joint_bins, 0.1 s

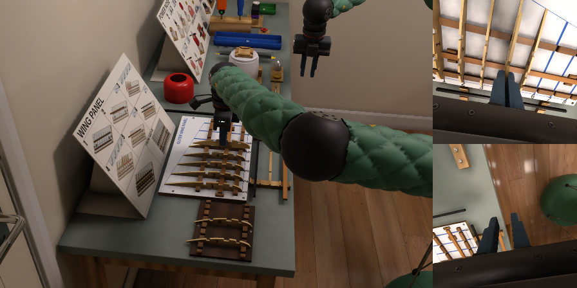R joints 117 57 -110 120 -76 85 -42, 658 -260 167, 0 1 -100, -98 -21 0, 21. L joints 108 27 -115 91 106 -73 70, 838 60 72, 0 0 -100, 20 -98 0, 3. Torso joints 502. Camera 536 1076 878, 24 -75 -61, -95 -32 2

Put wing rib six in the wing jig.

128 128 128 128 128 128 128 48 126 121 129 121 129 128 130 0 128
